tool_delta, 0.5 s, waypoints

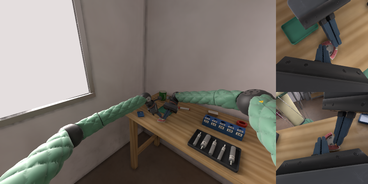R 207 522 728, -57 57 -59, -72 0 70, 2. L 176 525 766, 59 79 15, 1 17 -98, 1. Camera 558, 0 39 92, 100 0 0

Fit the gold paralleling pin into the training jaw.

R499500501500499500498 L497500505500500500499
